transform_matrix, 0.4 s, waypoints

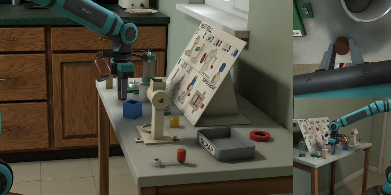R 432 383 22, 0 0 -100, 46 -89 0, 29. Camera 624 -1289 541, -6 95 -30, 100 7 3
matrix: 0.889 0.457 0.001 0.432 0.457 -0.889 -0.004 0.383 -0.001 0.004 -1.000 0.022; gripper: 0.029

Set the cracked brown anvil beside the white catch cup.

matrix: 0.889 0.457 0.000 0.431 0.457 -0.889 -0.004 0.383 -0.002 0.004 -1.000 0.022; gripper: 0.044
